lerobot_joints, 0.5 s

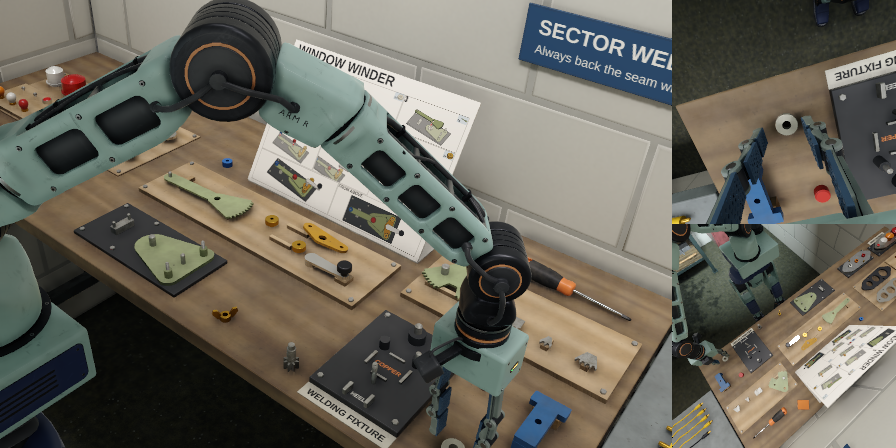R joints 52 52 -1 81 1 47 -54, 382 -467 45, 0 0 -100, 0 100 0, 50. Torso joints 428. Base. Camera -213 -705 798, 65 50 -58, 63 -77 4
{"j1.pos": 52.2, "j2.pos": 51.9, "j3.pos": -1.2, "j4.pos": 80.9, "j5.pos": 1.5, "j6.pos": 47.2, "j7.pos": -54.0, "grip.pos": 36, "t1.pos": 427.6, "forward.pos": 0.0, "left.pos": 0.0, "turn_left.pos": 0.0}

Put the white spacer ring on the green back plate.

{"j1.pos": 52.1, "j2.pos": 53.5, "j3.pos": -1.1, "j4.pos": 81.7, "j5.pos": 1.5, "j6.pos": 44.8, "j7.pos": -53.8, "grip.pos": 18, "t1.pos": 427.6, "forward.pos": -0.3, "left.pos": -0.1, "turn_left.pos": 0.0}
